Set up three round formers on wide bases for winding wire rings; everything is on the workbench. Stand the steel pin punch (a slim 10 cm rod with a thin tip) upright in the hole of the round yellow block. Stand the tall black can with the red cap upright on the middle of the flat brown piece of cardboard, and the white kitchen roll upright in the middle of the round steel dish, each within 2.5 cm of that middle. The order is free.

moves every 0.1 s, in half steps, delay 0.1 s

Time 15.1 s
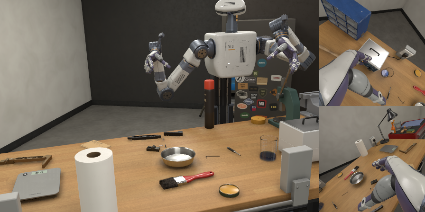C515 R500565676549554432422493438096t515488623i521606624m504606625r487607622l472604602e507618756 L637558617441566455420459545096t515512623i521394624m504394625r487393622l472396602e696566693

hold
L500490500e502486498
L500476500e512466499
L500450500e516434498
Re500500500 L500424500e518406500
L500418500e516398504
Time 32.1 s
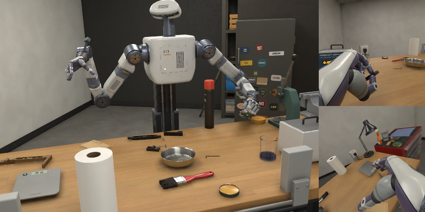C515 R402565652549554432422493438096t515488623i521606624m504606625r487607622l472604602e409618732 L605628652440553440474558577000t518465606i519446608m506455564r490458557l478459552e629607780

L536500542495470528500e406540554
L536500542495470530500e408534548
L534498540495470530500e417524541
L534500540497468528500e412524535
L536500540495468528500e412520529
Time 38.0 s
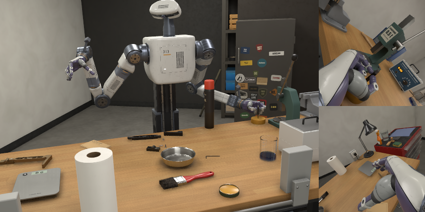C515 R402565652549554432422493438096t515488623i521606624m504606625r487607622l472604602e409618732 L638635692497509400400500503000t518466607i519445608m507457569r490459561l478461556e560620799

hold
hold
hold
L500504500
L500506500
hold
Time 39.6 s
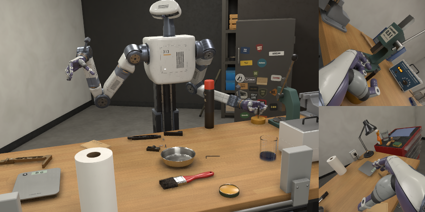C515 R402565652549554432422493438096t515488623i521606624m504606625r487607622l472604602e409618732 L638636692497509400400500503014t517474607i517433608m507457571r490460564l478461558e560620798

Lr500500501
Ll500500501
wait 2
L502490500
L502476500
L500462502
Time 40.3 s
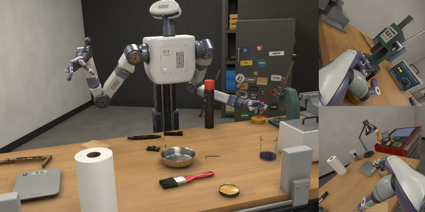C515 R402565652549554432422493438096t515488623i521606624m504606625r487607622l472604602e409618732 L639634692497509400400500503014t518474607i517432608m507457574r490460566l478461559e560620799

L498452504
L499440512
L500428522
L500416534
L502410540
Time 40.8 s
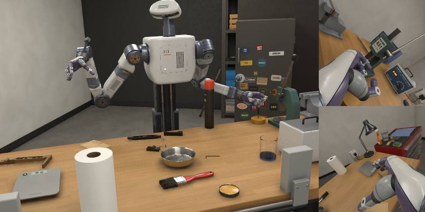C515 R402565652549554432422493438096t515488623i521606624m504606625r487607622l472604602e409618732 L638621695497510401400500503014t518474607i517432608m507457574r490460566l478461559e568612809

L501408542
L502414538
L501434528
L500456516
L499480508
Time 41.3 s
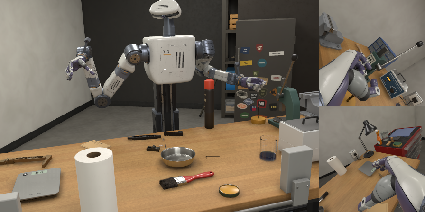C515 R402565652549554432422493438096t515488623i521606624m504606625r487607622l472604602e409618732 L639602703497510401400500503014t518474607i517432608m507457574r490460566l478461559e575593822

hold
hold
hold
hold
B500498502
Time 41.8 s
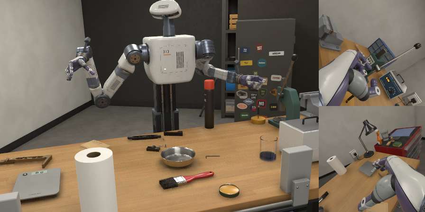C515 R402565652549554432422493438096t515488623i521606624m504606625r487607622l472604602e409618732 L639599704497509400400500503014t518474607i517432608m507457574r490460566l478461559e575591824

B500492507
B500482516
B500471525
L492496497 B499462533
B498455539
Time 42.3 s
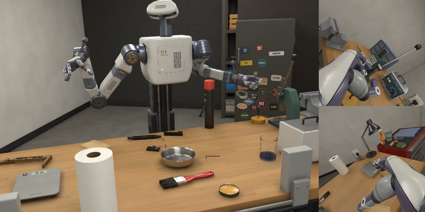C515 R400565644553554434425492434096t515488623i521606624m504606625r487607622l472604602e404618726 L633600709502509400400500498014t518474607i517432608m507457574r490460566l478461559e565591824

B497447546
B495440551
B492436555
B488433557
B485431559
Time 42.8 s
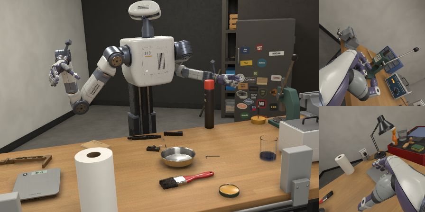C515 R391565619564554445438493422096t515488623i521606624m504606625r487607622l472604602e381618702 L609600725520509403402500480014t518474607i517432608m507457574r490460566l478461559e524591826

B483432560
B480434559
B477437557
B476442553
B477448549
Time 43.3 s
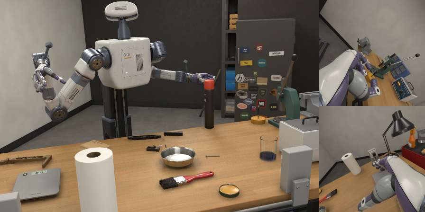C515 R383566595574554460457493410096t515488623i521606624m504606625r487607622l472604602e357618673 L574599745540509409409500459014t518474607i517432608m507457574r490460566l478461559e470591825

B478456543
B480463537
B484472529
B488480521
B492488513
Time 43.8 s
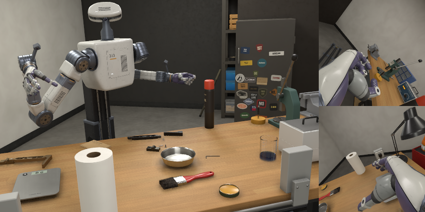C515 R380566583579554470469493405096t515488623i521606624m504606625r487607622l472604602e343618655 L550599757552509415415500448014t518474607i517432608m507457574r490460566l478461559e432591822

hold
hold
hold
hold
hold
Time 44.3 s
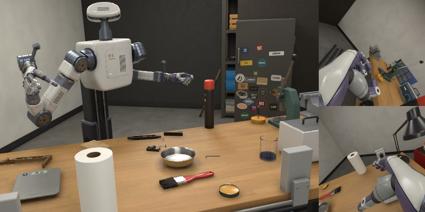C515 R381565582579554471471492405096t515488623i521606624m504606625r487607622l472604602e341618652 L547600759554509416416500446014t518474607i517432608m507457574r490460566l478461559e426591822

hold
hold
hold
hold
hold
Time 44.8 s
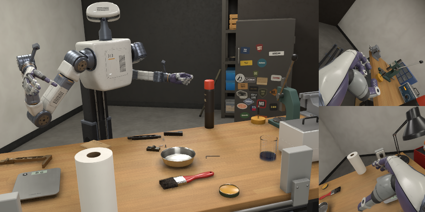C515 R380565582579554471471493405096t515488623i521606624m504606625r487607622l472604602e341618652 L546599759554509416416500446014t518474607i517432608m507457574r490460566l478461559e426591822

hold
Ri500501500
Rt500495498i500506497m500503498r500501500
Rt499488494i500512494m500510494r500506497l500503498
Rt499482489i500519488m500518489r500510494l500507495
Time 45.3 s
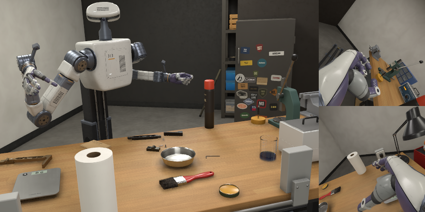C515 R380565582579554471471493405096t515485622i521607624m504608624r487608621l472605602e341618652 L546599759554509416416500446014t518474607i517432608m507457574r490460566l478461559e426591822

Rt501481486i500520486m500517488r500519487l498515488
Rt499488490m500510492r500514489l498516486
Rt500495494i500507493m500507494
Rt500498497r500506494
Rr500505496l499504495
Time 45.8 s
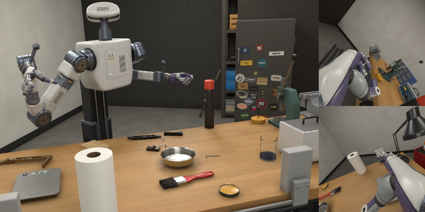C515 R380565582579554471471493405096t514464607i521629608m504629610r487626608l470622587e341618652 L546599759554509416416500446014t518474607i517432608m507457574r490460566l478461559e426591822

R502502496m500501499
R510504485500502500500
R520510468500506500500
R533518441502510498500
R545526420502512498500
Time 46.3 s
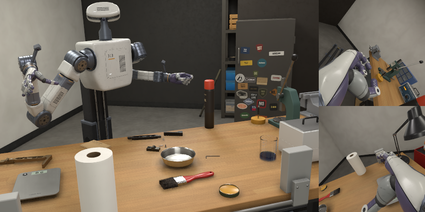C515 R383567578579554470468493405096t515463606i521630607m504630608r487631604l469625584e341618651 L546599759554509416416500446014t518474607i517432608m507457574r490460566l478461559e426591822

R553528407500514498500
R557530404500516498500
R557530404500516498500
R557530404502516498500
R557528404502516498500
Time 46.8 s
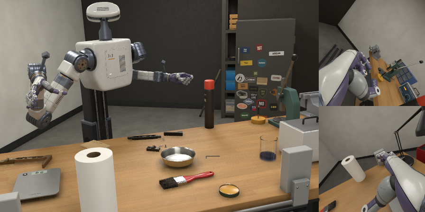C515 R395574555576553462458495409096t515463606i521630607m504630608r487631604l469625583e344616642 L546599759554509416416500446014t518474607i517432608m507457574r490460566l478461559e426591822

R557530400500518498500
R557530402500518498500e531482441
R557530402500518498500
R557528404502516498500
R557530402502516498500
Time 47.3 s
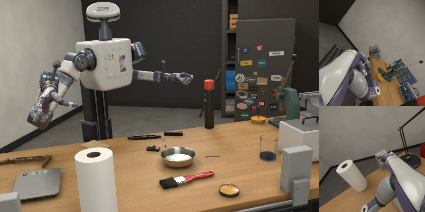C515 R409581531570553453446497416096t515463606i521630607m504630608r487631604l469625583e351612628 L546599759554509416416500446014t518474607i517432608m507457574r490460566l478461559e426591822

R557530400500516498500
R557530400500518498500
R557530402500516498500e575480444
R557530404502516498500e580476447
R555528405502516498500
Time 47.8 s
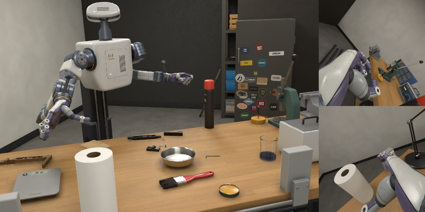C515 R423589507565553445436499423096t515463606i521630607m504630608r487631604l469625583e367608614 L546600759554509416416500446014t518474607i517432608m507457574r490460566l478461559e426591822

R550524413500516498500
R539520434500512500500
R527512459500508500500
R512504481
R503500494
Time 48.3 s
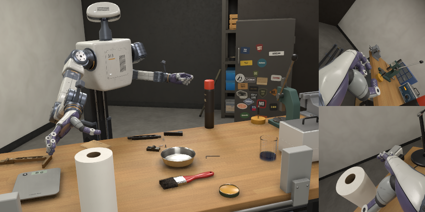C515 R432594491559553440429500430096t515463606i521630607m504630608r487631604l469625583e385603605 L546600759554509416416500446014t518474607i517432608m507457574r490460566l478461559e426591822

hold
hold
R507508491
R516516482
R530528467
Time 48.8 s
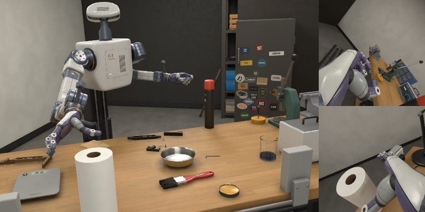C515 R433594489559553440429500430096t515463606i521630607m504630608r487631604l469625583e386602604 L546599759554509416416500446014t518474607i517432608m507457574r490460566l478461559e426591822

R537536458
R541540454
R541538456
R534532462
R527526471
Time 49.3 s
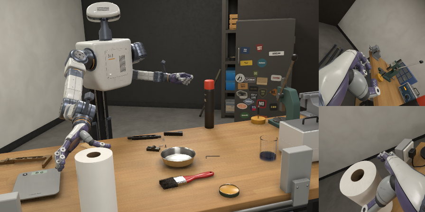C515 R442603479560553440429500430096t515463606i521630607m504630608r487631604l469625583e398597601 L546599759554509416416500446014t518474607i517432608m507457574r490460566l478461559e426591822

R521520478
R516516484
R511510489
hold
hold
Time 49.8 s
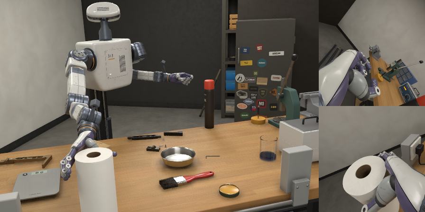C515 R446607475559553440429500430096t515463606i521630607m504630608r487631604l469625583e405591599 L546599759554509416416500446014t518474607i517432608m507457574r490460566l478461559e426591822

R498498500
hold
hold
Rt500504504i500494505m500495504r500495504l502495505
Rt500505505
Ri500494505m500495504r500495504l502495506
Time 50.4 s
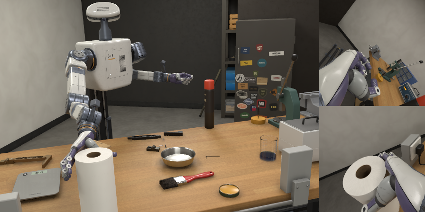C515 R446607475559553440429500430096t515465608i521627610m504628611r487628607l471621588e405591598 L546599759554509416416500446014t518474607i517432608m507457574r490460566l478461559e426591822

Rt500503503i500494504m500495504r500496504l501494505
Rt500502502i500494504m500495504r500496504l500495505
Rt500503503i500495504m500495504r500495504l500496504
Rt500504502i500496503m500495504r500494504l500496504
Rt500504502i500495503m500495503r500494504l500495504
